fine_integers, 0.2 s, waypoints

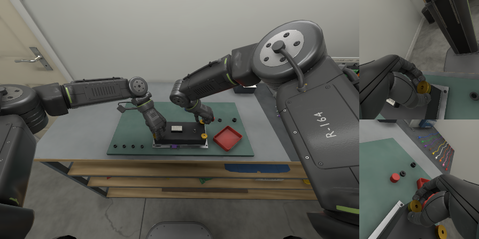R 531 -101 92, 1 0 -100, 9 -100 0, 22, tips 13 22 105, 20 56 106, 6 57 106, -8 34 56, -18 33 50. L 458 98 92, -1 0 -100, 71 70 0, 23, tips 13 -21 105, 20 -56 106, 5 -56 106, -8 -34 55, -18 -32 50. Base. Head 0 49. Camera 133 1 559, 66 0 -75, 0 -100 0
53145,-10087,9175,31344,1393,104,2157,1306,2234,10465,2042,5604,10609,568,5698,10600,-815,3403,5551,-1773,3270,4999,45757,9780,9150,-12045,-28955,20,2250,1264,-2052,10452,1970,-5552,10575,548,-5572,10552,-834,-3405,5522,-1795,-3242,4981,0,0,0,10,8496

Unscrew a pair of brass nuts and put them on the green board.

53066,-10027,9146,29857,9717,-29,453,1324,3327,10195,1933,4751,10404,467,4957,10375,-815,3403,5351,-1801,3330,4937,45774,9809,9135,-3390,-31237,-119,499,1351,-3103,10192,1904,-4839,10362,503,-4970,10334,-834,-3405,5322,-1755,-3247,4930,-26,-33,2,-152,8499
